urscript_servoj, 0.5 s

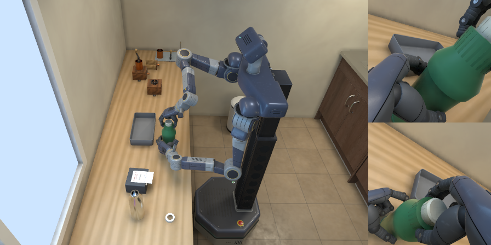R joints 10 97 -103 104 59 -87 111, 454 0 220, 0 -1 -100, 97 -22 0, 50, tips 15 15 124, 24 80 125, 6 80 125, -10 40 63, -21 40 57. L joints 54 15 -64 78 88 -61 -9, 456 7 108, -28 -90 -34, -95 30 0, 71, tips 15 -6 125, 23 -92 125, 5 -92 125, -10 -42 56, -22 -42 51. Torso joints 683. Base. Camera 416 1204 1346, -3 -74 -67, -100 1 3
servoj([0.1674, 1.6971, -1.8059, 1.8066, 1.0228, -1.5263, 1.9359]) # right
rq_move(122) # right
set_thumb([0.015, 0.015, 0.124]) # right
set_index([0.024, 0.080, 0.125]) # right
set_middle([0.006, 0.080, 0.125]) # right
set_ring([-0.010, 0.040, 0.063]) # right
set_little([-0.021, 0.040, 0.057]) # right
servoj([0.9344, 0.2667, -1.1102, 1.3643, 1.5413, -1.0560, -0.1552]) # left
rq_move(67) # left
set_thumb([0.015, -0.006, 0.125]) # left
set_index([0.023, -0.092, 0.125]) # left
set_middle([0.005, -0.092, 0.125]) # left
set_ring([-0.010, -0.042, 0.056]) # left
set_little([-0.022, -0.042, 0.051]) # left
set_torso([0.683])
set_base([0.000, 0.000, 0.0000])

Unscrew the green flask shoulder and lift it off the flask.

servoj([0.4882, 1.7861, -1.8737, 1.8832, 1.1463, -0.7589, 0.9586]) # right
rq_move(163) # right
set_thumb([0.018, 0.055, 0.111]) # right
set_index([0.022, 0.056, 0.120]) # right
set_middle([0.005, 0.058, 0.119]) # right
set_ring([-0.010, 0.041, 0.058]) # right
set_little([-0.021, 0.040, 0.053]) # right
servoj([0.9337, 0.2682, -1.1101, 1.3633, 1.5429, -1.0570, -0.1565]) # left
rq_move(105) # left
set_thumb([0.018, -0.050, 0.115]) # left
set_index([0.022, -0.069, 0.125]) # left
set_middle([0.005, -0.071, 0.122]) # left
set_ring([-0.010, -0.041, 0.057]) # left
set_little([-0.021, -0.041, 0.051]) # left
set_base([0.000, 0.000, 0.0002])
